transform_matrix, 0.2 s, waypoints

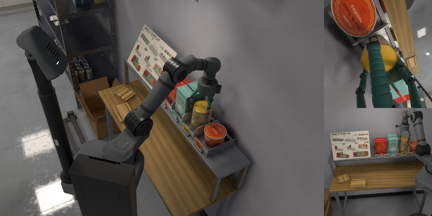R 537 -317 396, 0 1 -100, -83 56 1, 106. Base. Camera -682 -331 1512, 72 14 -68, 23 -97 4
matrix: -0.559 -0.829 0.000 0.537 -0.829 0.559 0.010 -0.317 -0.008 0.005 -1.000 0.396; gripper: 0.106
base: 0.000 0.000 0.000

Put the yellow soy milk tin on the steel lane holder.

matrix: -0.558 -0.830 0.000 0.537 -0.830 0.558 0.009 -0.316 -0.007 0.005 -1.000 0.377; gripper: 0.100
